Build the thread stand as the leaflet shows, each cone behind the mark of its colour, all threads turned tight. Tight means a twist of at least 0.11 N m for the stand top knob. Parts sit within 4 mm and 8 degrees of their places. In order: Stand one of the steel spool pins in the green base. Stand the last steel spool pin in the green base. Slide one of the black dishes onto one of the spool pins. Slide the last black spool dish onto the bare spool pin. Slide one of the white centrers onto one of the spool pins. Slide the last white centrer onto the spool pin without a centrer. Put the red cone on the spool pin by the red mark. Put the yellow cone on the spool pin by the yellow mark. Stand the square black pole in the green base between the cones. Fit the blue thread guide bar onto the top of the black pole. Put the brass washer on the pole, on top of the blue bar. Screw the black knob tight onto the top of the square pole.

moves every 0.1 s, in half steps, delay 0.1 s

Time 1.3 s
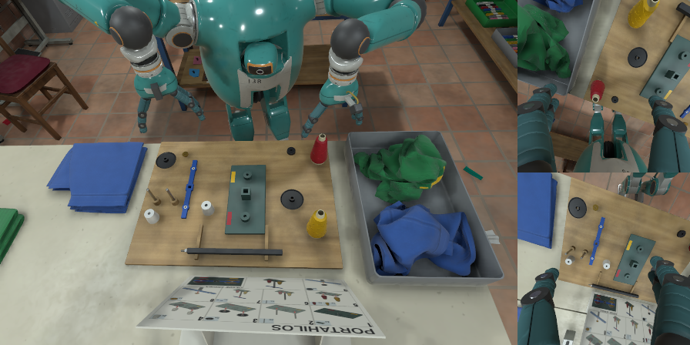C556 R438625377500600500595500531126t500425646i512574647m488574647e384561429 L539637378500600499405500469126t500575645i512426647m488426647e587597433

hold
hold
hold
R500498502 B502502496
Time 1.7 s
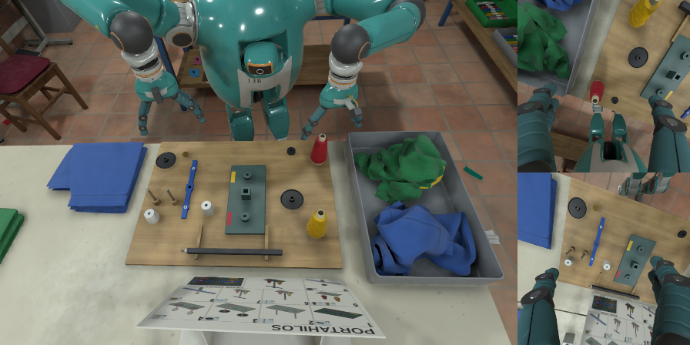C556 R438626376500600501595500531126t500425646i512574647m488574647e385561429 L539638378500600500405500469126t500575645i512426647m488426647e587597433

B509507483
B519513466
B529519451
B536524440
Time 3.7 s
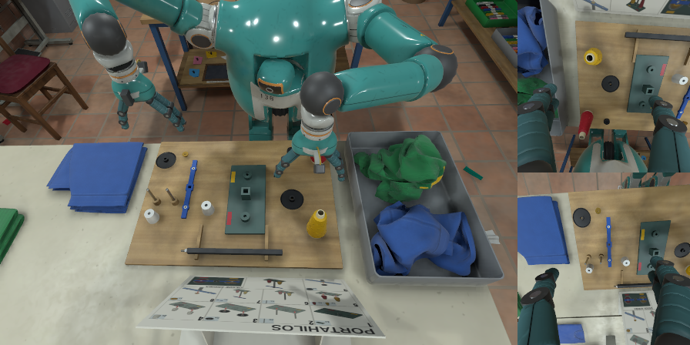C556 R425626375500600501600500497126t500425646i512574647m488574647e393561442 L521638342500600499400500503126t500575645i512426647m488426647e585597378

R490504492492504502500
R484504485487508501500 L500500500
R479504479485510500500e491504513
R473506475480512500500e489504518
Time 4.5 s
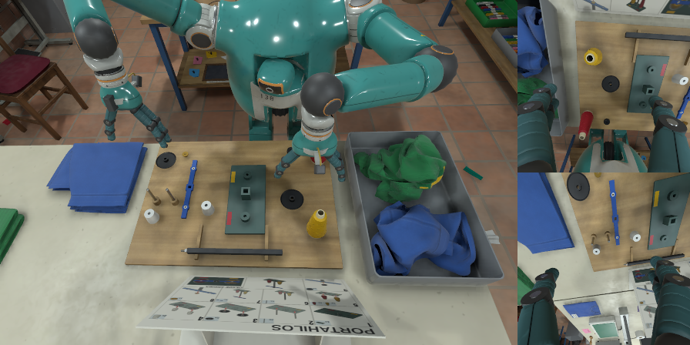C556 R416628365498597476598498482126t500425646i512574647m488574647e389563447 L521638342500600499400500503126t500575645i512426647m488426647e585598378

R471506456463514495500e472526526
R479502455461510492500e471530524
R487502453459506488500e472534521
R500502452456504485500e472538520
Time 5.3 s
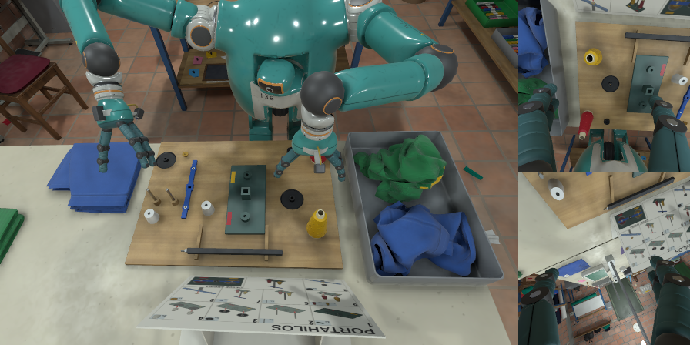C556 R415627345514565425592464486126t500425646i512574647m488574647e377578456 L521638342500600499400500503126t500575645i512426647m488426647e585597378

R596472480457470465500e480552490
R604458492458462466500e482548484
R605450504460458470500e487546477
R603444512460454476500e492536473
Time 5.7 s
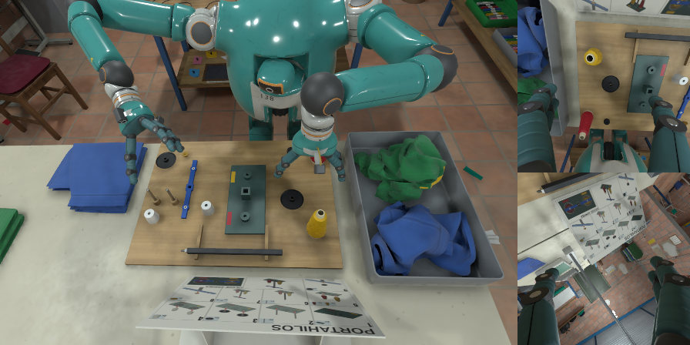C556 R436619341546532417579443522126t500425646i512574647m488574647e372589454 L521638342500600499400500503126t500575645i512426647m488426647e585597378

R590448523461454483500e497530470
R579446528463454491500e498524472
R569462534469452499500e501520469
R559470537470452507500
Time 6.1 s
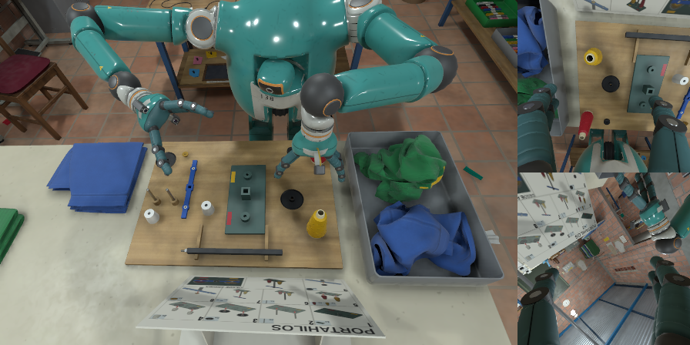C556 R455608347574505433559447561126t500425646i512574647m488574647e371596448 L521638342500600500400500503126t500575645i512426647m488426647e585598378

R551488538474454514500
R543506540479454521500
R534522541481456526500
R527538538486458533500
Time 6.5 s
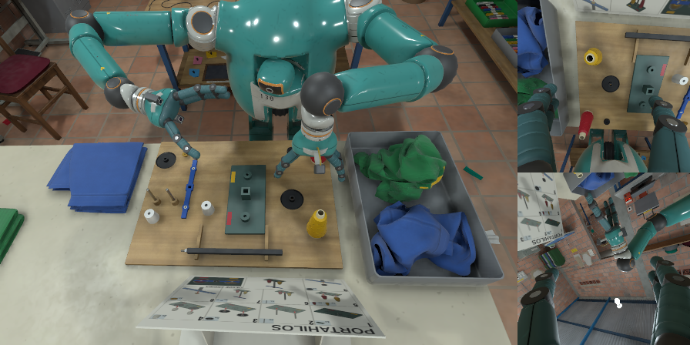C556 R467607357593507465535468588126t500425646i512574647m488574647e372598440 L521638342500600499400500503126t500575645i512426647m488426647e585598378

R516550535491460537500
R504560529493464543500
R493568523496470548500e512486473
R479570516499474551500e515478471
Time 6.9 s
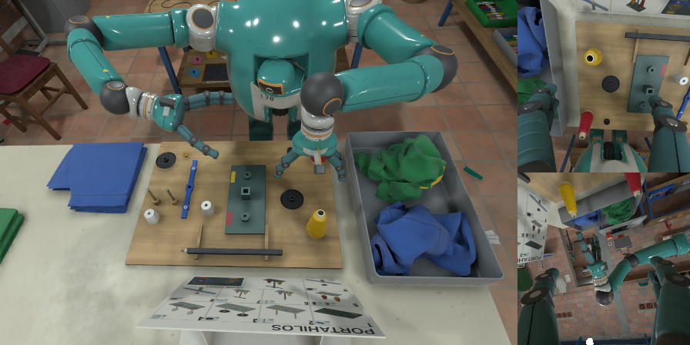C556 R468620364593535490518480596126t500425646i512574647m488574647e375597433 L521638342500600499400500503126t500575645i512426647m488426647e585597378

R467568509501478555500
R454568501502484556500
R445562495501488555500
R438552489503492554500e514480478
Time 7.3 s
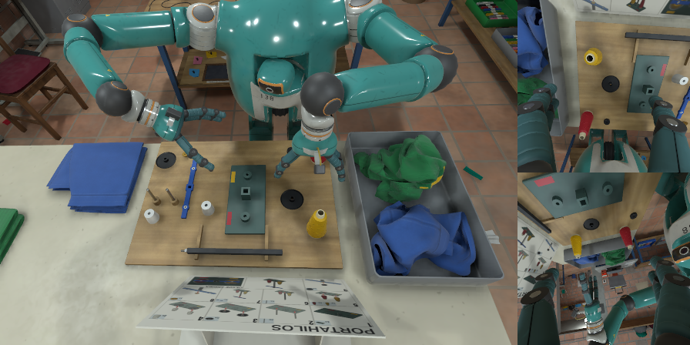C556 R460634366576565501512484598126t500425646i512574647m488574647e377595429 L521638342500600499400500503126t500575645i512426647m488426647e585597378

R434542486503498554500e517472479
R433532483500502553500
R431522479500504548500
R431516479501504546500
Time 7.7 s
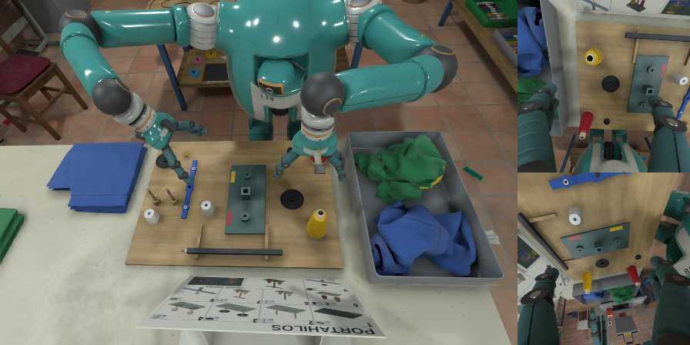C556 R445643363546589504516488598126t500425646i512574647m488574647e380590425 L521638342500600499400500503126t500575645i512426647m488426647e585597378

R434506480500506542500e512482488
R439500482497508537500e512476492
R447496485497508532500
R455496488498508529500
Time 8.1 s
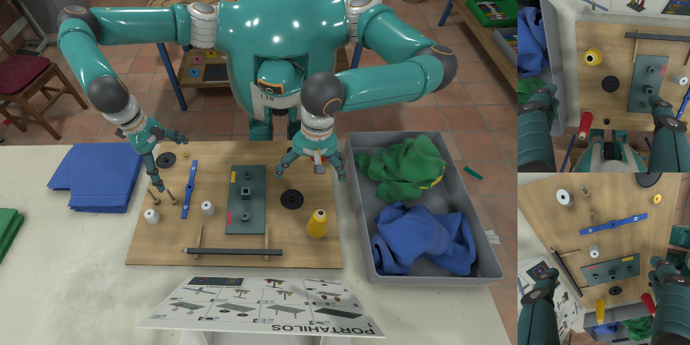C556 R430645359519598502524493597126t500425646i512574647m488574647e382587422 L521638342500600499400500503126t500575645i512426647m488426647e585597378

R461492487498506525500
R469492490498506519500
R478494495497504512500
R488496497499502507500
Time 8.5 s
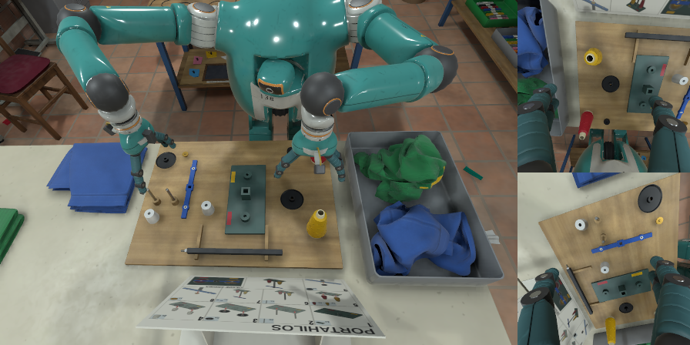C556 R422643357503600500529499596126t500425646i512574647m488574647e384585420 L521638342500600499400500503126t500575645i512426647m488426647e585598378

R495498498500502504500
hold
hold
R501508502500494500500t500501500i500499500m500499500 L535504499t500498500i500502500m500502500e532486512
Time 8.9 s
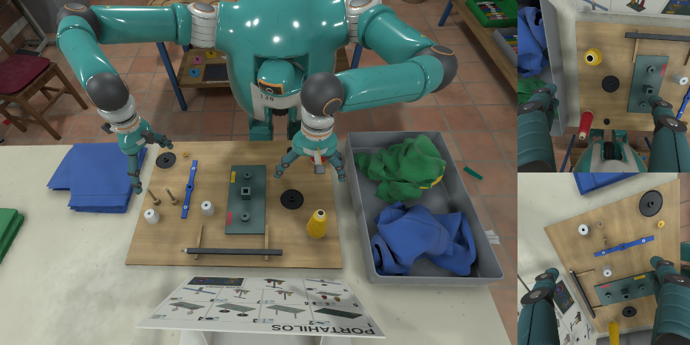C556 R421643356500600500530500595126t500425646i512574647m488574647e384585420 L521638342500600499400500503126t500575645i512426647m488426647e585598378

R501514502500488500500t500510500i500490500m500490500 L572506500t500490500i500510500m500510500e566484523
R503516501500486500500t500512500i500488500m500488500 L598508499t500488500i500512500m500512500e581494529
R503518501500486500500t500511499i500489499m500489499 L609514498t500489500i500511500m500511500
R500516500500486500500t500508499i500490499m500490499 L610510495t500492500i500511500m500511500
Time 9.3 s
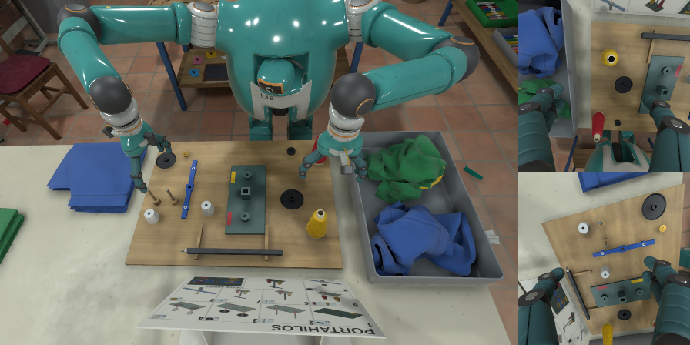C556 R421646357500600500522500598111t500435646i512563647m488563647e384585420 L537640342500600499400500503111t500565646i512437647m488437647e596596382

R498516501500486500500t500506500i500489500m500489500 L608508496t500494500i500511500m500511500
R500518500500486500500t500506500i500488500m500488500 L609510498t500495500i500511500m500511500
R500518500500488500500t500506500i500487500m500487500 L610512500502500499500t500494500i500511500m500511500
R501518502500488500500t500507500i500488500m500488500 L609512498t500493500i500511500m500511500
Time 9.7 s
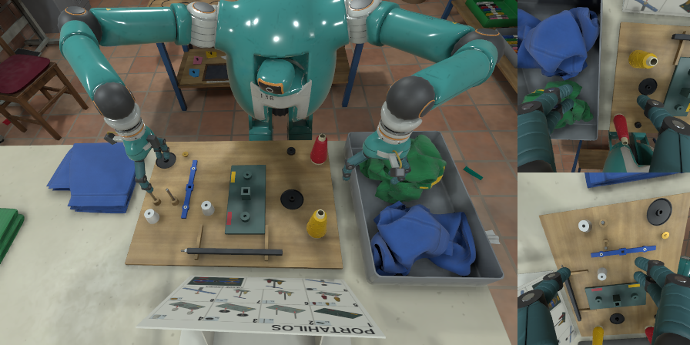C556 R421649357500600500512500599089t500444646i512550647m488550647e383586420 L561642341499600499400499503090t500557646i512450647m488450647e613597390

R501518502500486500500t500508500i500488500m500488500 L609510498t500492500i500511500m500511500
R501518502500486500500t500509500i500488500m500488500 L611510497t500492500i500504500m500504500
R500518500500486500500t500509500i500488500m500488500 L607510497t500491500i500505500m500505500
R500516500500486500500t500509500i500488500m500488500 L591508498t500491500
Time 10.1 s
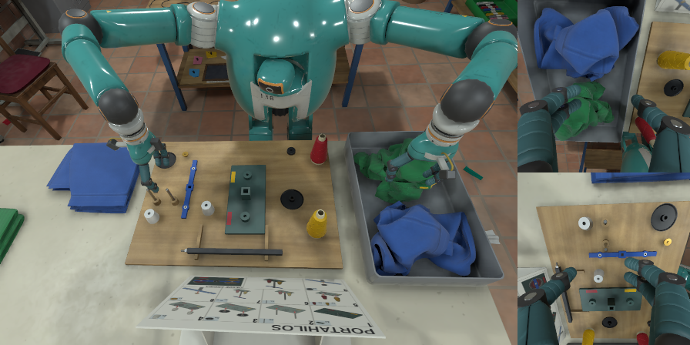C556 R421653357500600500502500600066t500453646i512536647m488536647e383588420 L584644341499600500400499503071t500548646i512460647m488460647e626598400

R500516500500488500500t500509500i500488500m500488500 L572506498t500501500i500501500m500501500
R500518500500488500500t500512500i500490500m500490500 L539504499t500496499i500507499m500507499
R500518500500486500500t500512500i500495500m500495500 L513502500i500501500m500501500
R501518502500486500500t500512500i500496500m500496500
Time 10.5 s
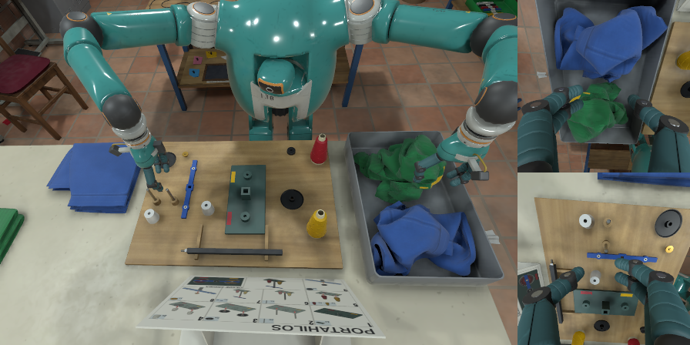C556 R421657357500600500492500600040t500465646i512523647m488523647e383589420 L597646341499600500400499503061t500542646i512464647m488464647e631598407

R501518502500488500500t500509500i500499500m500499500 Lt500496500i500502500m500502500
R500518500500488500500t500505499i500494499m500494499 Lt500498500i500499500m500499500
R500518500500486500500t500503500i500499500m500499500
R500520500500488500500t500505499i500497499m500497499
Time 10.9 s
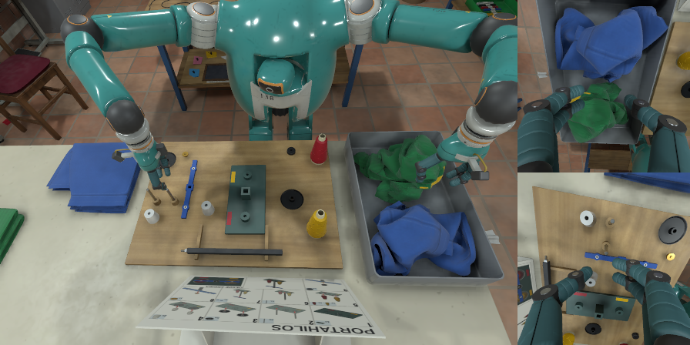C556 R421661357500600500481500598026t500476645i512518646m488518646e383591419 L597645341500600500400500503057t500538645i512464647m488464647e631598407

R501522502500492500500t500512496i500492497m500492497
R501524502t500501500i500501500m500501500
R500522500t500498501i500504501m500504501e504500494
R498518501t500496502
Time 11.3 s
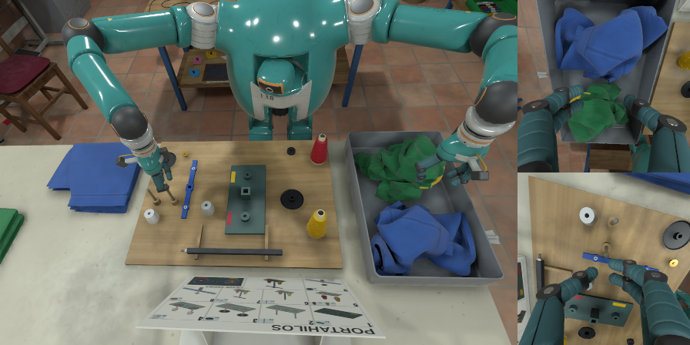C556 R421666358500600500477500597017t500482644i512516645m488516645e383592419 L597645341500600500400500503058t500538645i512463647m488463647e631598407

R500512500500500500500i500503501m500503501
R500508500
hold
hold
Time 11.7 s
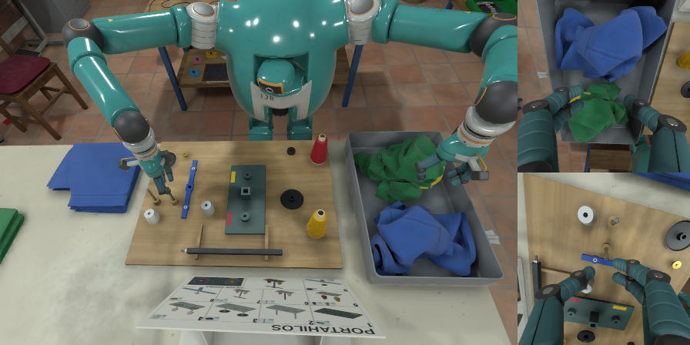C556 R421668357500600500477500597024t500479645i512520647m488520647e383592418 L597645341500600500400500503058t500538645i512463647m488463647e631599407

R500500500
R498504501
R498520505
R497536508
R498544505
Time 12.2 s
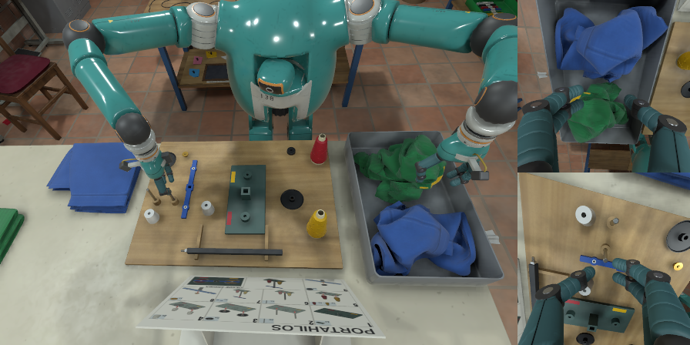C556 R421672358500600500477500597024t500479645i512520647m488520647e383594418 L597645341500600500400500503058t500538645i512463647m488463647e631599407

R499542503
R500532500
R500522500
R500512500
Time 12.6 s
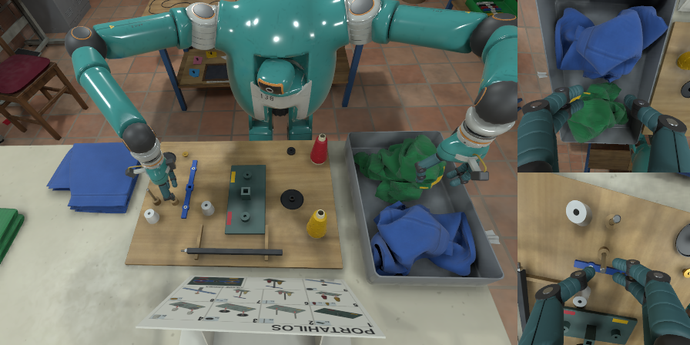C556 R421679359500600500478500597024t500479645i512520647m488520647e383596417 L597646341500600500400500503058t500538645i512463647m488463647e631599407

hold
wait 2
R497500499t500504500i500495500m500495500
R495500498
Rt500504500i500495500m500495500
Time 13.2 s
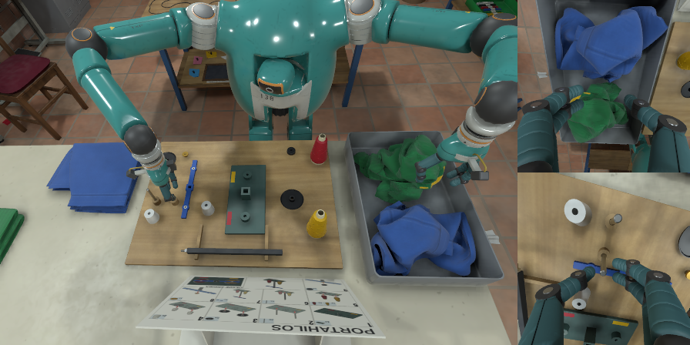C556 R420680359500600500478500597023t500480645i512519647m488519647e383597417 L597645341500600500400500503058t500538645i512463647m488463647e631599407

Rt500504500i500495500m500495500
Rt500504500i500495500m500495500
Rt500504500i500495500m500495500
Rt500504500i500495500m500495500
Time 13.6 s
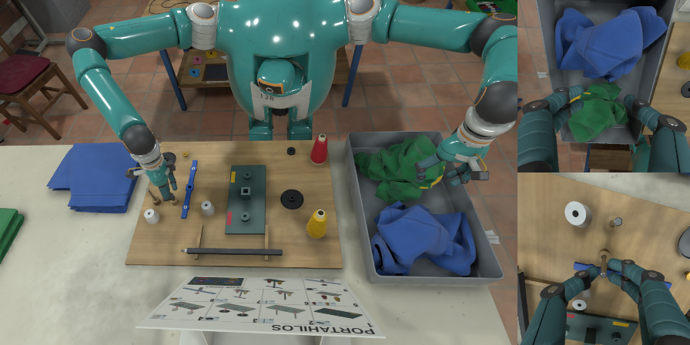C556 R420680358500600500478500597011t500485645i512513647m488513647e383597417 L597645341500600500400500503058t500538645i512463647m488463647e631599407

Rt500504500i500495500m500495500
Rt500504500i500495500m500495500
Rt500500501i500499500m500498500
Rt500502499i500497499m500498499
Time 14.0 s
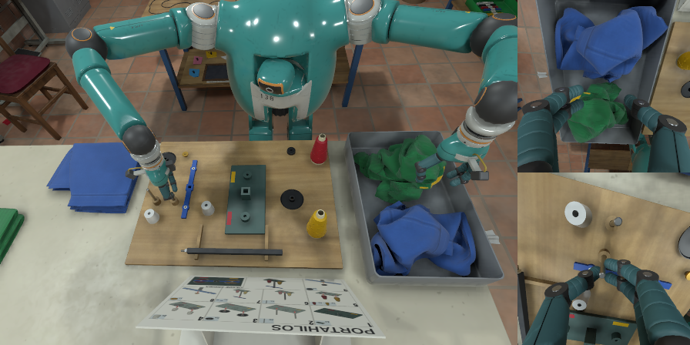C556 R420680358500600500478500597001t500489646i512509647m488507647e383597417 L597645341500600500400500503058t500538645i512463647m488463647e631599407

Rt500505497i500495497m500498498
hold
Rt500506498i500494498m500497499
Rt500505499
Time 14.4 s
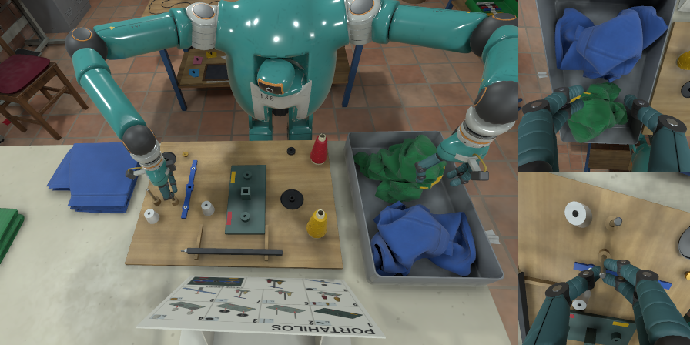C556 R420680358500600500478500597000t500490645i512508647m488505645e383597417 L597646341500600500400500503058t500538645i512463647m488463647e631599407

Rt500504499
hold
Ri500493497
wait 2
R503478501
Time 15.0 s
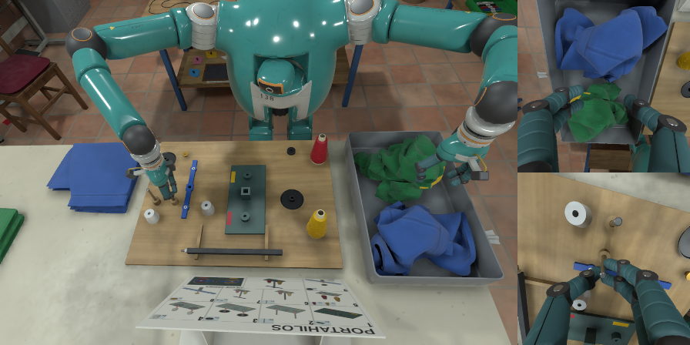C556 R420680358500600500478500597000t500491645i512508647m488503645e383597417 L597645341500600500400500503058t500538645i512463647m488463647e631599407

R506454499
R516442497
R532446492
R559460484
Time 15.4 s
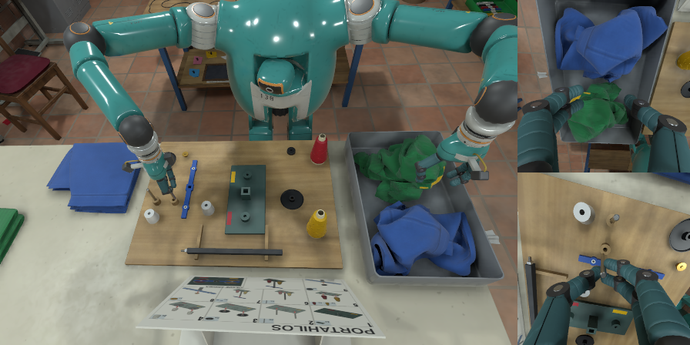C556 R422671358500600500478500597000t500491645i512508647m488503645e383594418 L597645341500600500400500503058t500538645i512463647m488463647e631598407

R581476476e541490446
R595488472 Le500494500
R598496473
R598498473
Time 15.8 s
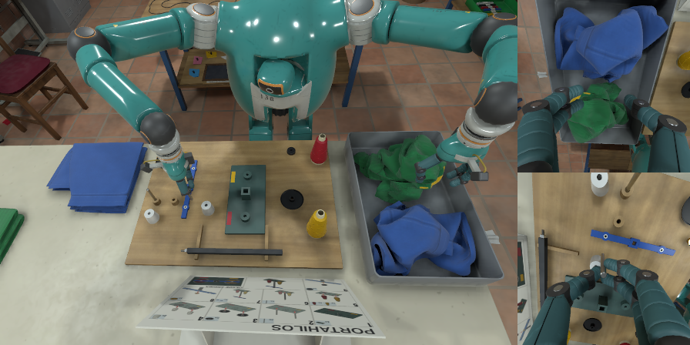C556 R440666353500600500477500597000t500491645i512508647m488503645e390592408 L597646341500600500400500503058t500538645i512463647m488463647e631598407

R596500474
R596500474
R596500474
R594500474
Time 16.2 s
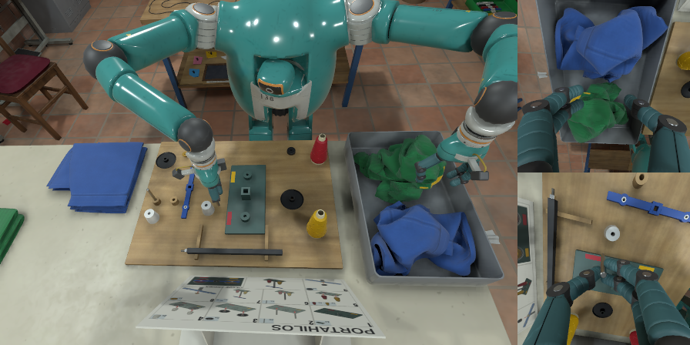C556 R461666347500600500477499597000t500491645i512508647m488503645e404594395 L597645341500600500400500503058t500538645i512463647m488463647e631598407

R588502475e576502460
R566510481
R539518489
R516520497
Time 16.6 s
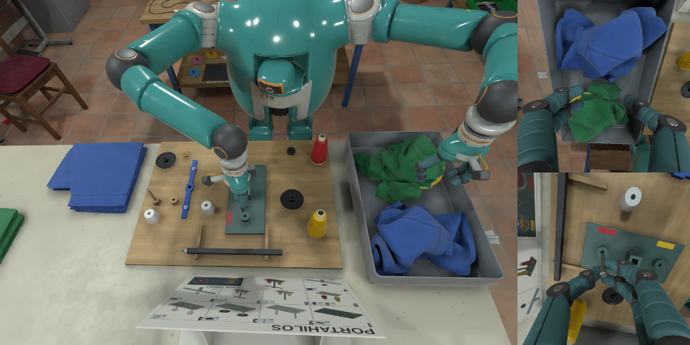C556 R477667342500600500477500597000t500491645i512508647m488503645e419595386 L597645341500600500400500503058t500538645i512463647m488463647e631597407

R504506498
hold
hold
R500510500503500503500
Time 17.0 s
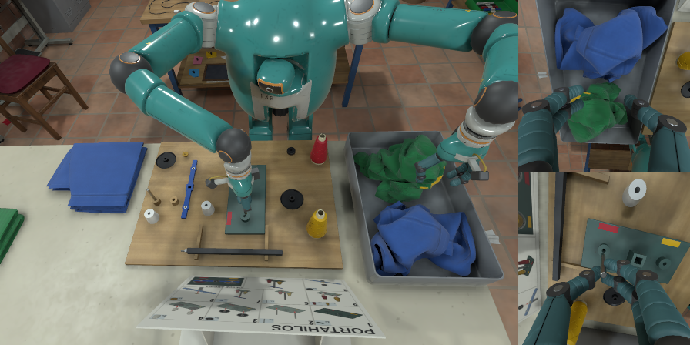C556 R478669341500600500477500597000t500491645i512508647m488503645e421596385 L597645341500600500400500503058t500538645i512463647m488463647e631597407

R497518499505500506500
R497520499503500507500
R499518498
R500516500
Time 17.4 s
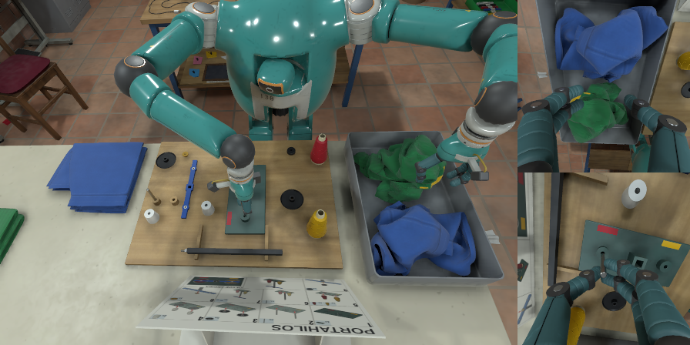C556 R478673341496600503477496597000t500491645i512508647m488503645e424598384 L597646341500600500400500503058t500538645i512463647m488463647e631597407

R500516500
R500518500
R500518500
R500510500
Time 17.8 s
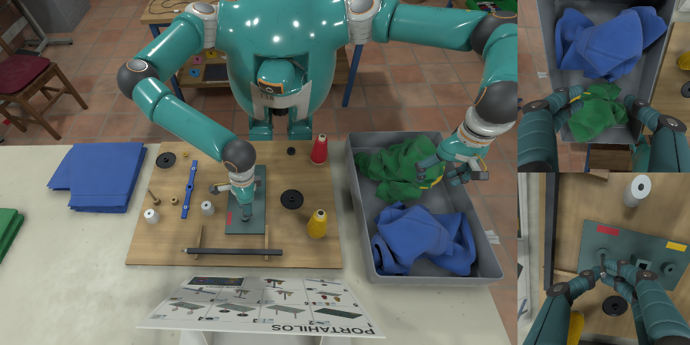C556 R478676341496600503478496597000t500491645i512508647m488503645e424600384 L597646341500600500400500503058t500538645i512463647m488463647e631597407

hold
hold
Rt500503499i500495498
Rt500501500i500498500
Rt500499500i500501500m500501500
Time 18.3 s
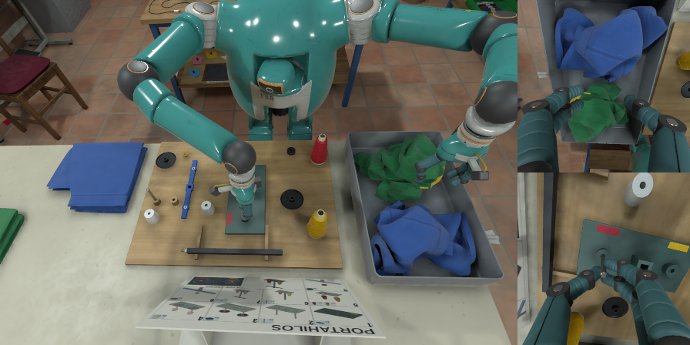C556 R478677341496600503478496597000t500490645i512509647m488503645e424601384 L597645341500600500400500503058t500538645i512463647m488463647e631597407

Rt500498500i500502500m500503500
Rt500497499i500503499m500504500
Rt500496499i500504499m500505500
Rt500489500i500511499m500514501
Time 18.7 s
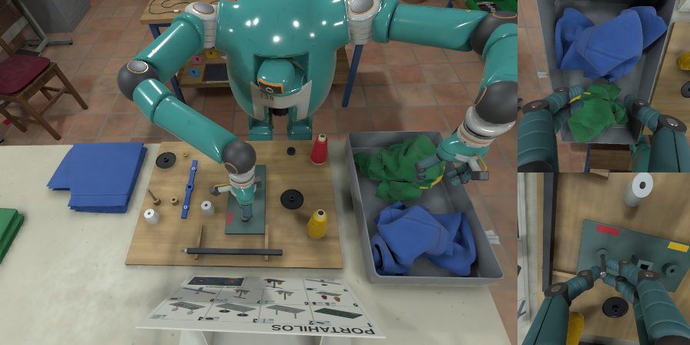C556 R478677341496600503478496597003t500488645i512511647m488505645e424601384 L597645341500600500400500503058t500538645i512463647m488463647e631597407

Rt500491501i500510500m500514502
Ri500507500
Rm500506501
Rt500499500
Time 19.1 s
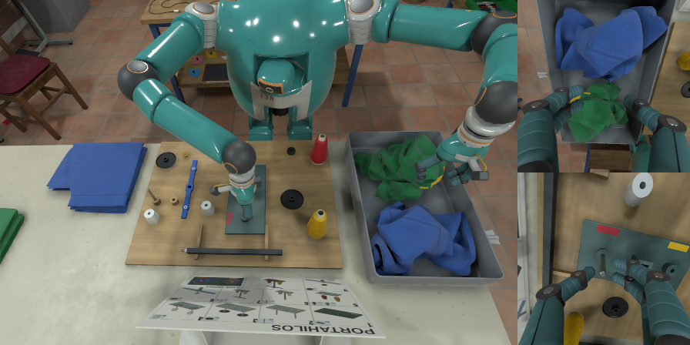C556 R478677341496600503478496597024t500479646i512521647m488519647e424601384 L597646341500600500400500503058t500538645i512463647m488463647e631597407

hold
R500496500
R500476500
R496454502
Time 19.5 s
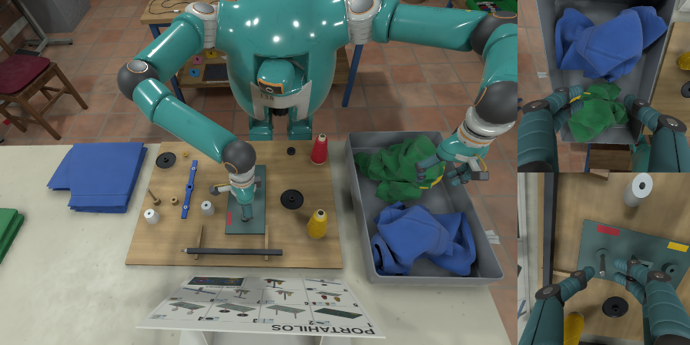C556 R478676341496600503478496597025t500478646i512521647m488521647e424600384 L597646341500600500400500503058t500538645i512463647m488463647e631597407

R484444503
R468446506
R438462513
R410480520
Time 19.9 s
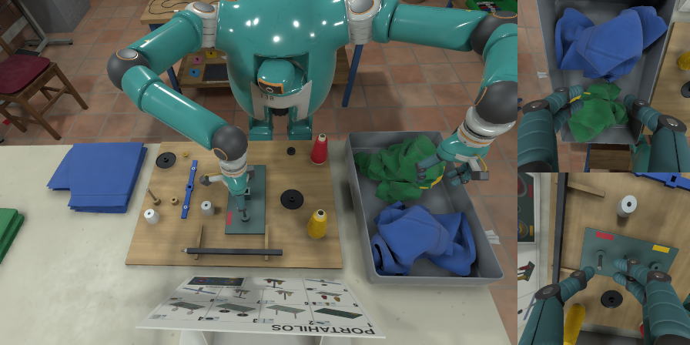C556 R473665342496600502477497597026t500478646i512521647m488521647e420595386 L597646341500600500400500503058t500538645i512463647m488463647e631597407

R395494524499500498500
R394496523
R396498522499500498500e427490558
R396500524
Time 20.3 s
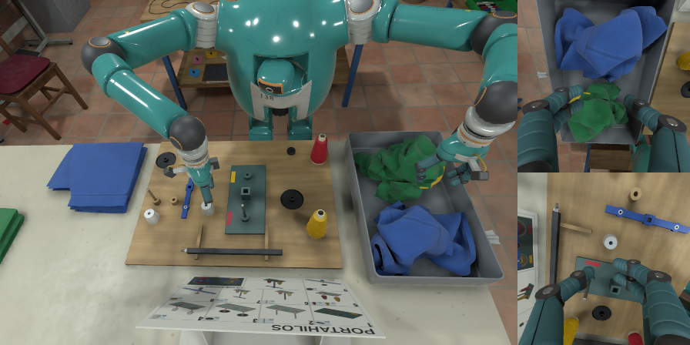C556 R451663347497600501477498597026t500478646i512521647m488521647e403593396 L597645341500600500400500503058t500538645i512463647m488463647e631597407

R396500524
R396502522501500497500
R394500523
R396500524499500498500
